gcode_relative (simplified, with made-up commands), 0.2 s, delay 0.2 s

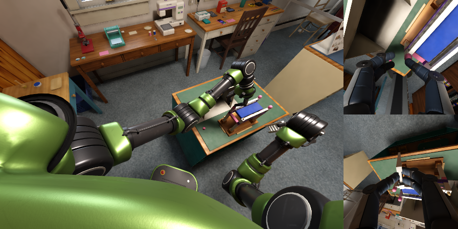R 502 -456 274, 34 -14 -93, -48 82 -30, 2, tips 0 -10 145, 12 8 146, -12 9 146. L 591 -209 248, 3 4 -100, -32 -95 -4, 21, tips 0 17 144, 12 -21 147, -12 -20 147. Base. Camera 93 19 836, 47 15 -87, 30 -96 0

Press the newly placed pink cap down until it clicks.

T1 G91 G1 X0.4 Y-0.1 Z-0.2 A0.0 B0.0 C0.0 S0.2
T2 G91 G1 X-0.6 Y-3.5 Z11.8 A-0.2 B0.2 C0.0 S35.0
T2 M100 (thumb) 0.0 1.6 0.0
